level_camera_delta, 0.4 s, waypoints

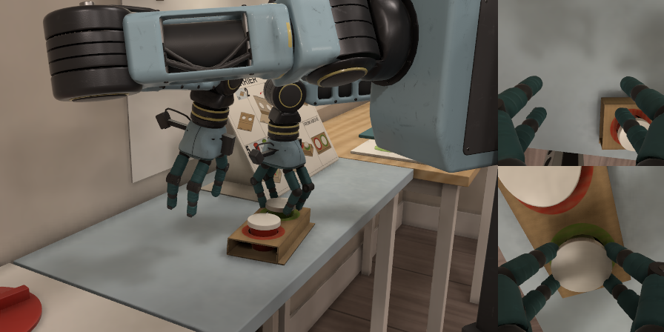R 66 390 1037, -1 100 1, -76 -1 65, 43, tips 19 -29 130, 19 30 131, -19 30 130, -19 -29 130. L -90 321 891, -19 98 11, 37 -3 93, 75, tips 19 46 131, 19 -46 131, -19 -46 131, -19 46 131. Base. Camera 1307, 0 29 96, 100 0 0

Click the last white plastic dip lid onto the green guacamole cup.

R500484500500500499486t500519495i500469490m500468488r500531489 L499501501500500500501t500500500i500500500m500500500r500500500 B500500500
